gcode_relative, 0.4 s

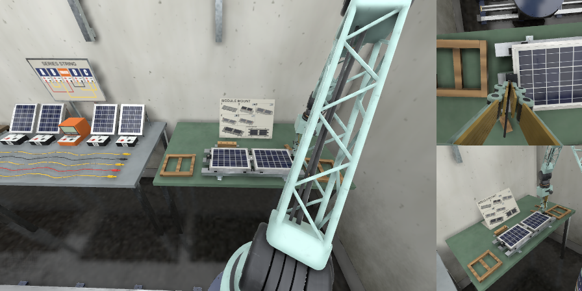R 302 -689 931, 0 -1 -100, 80 59 0, 5. Base. Camera 45 156 1605, 59 -49 -64, -64 -77 0

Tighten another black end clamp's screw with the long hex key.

G91 G1 X1.9 Y2.8 Z8.0 A-0.1 B-0.1 C6.1 S0.0
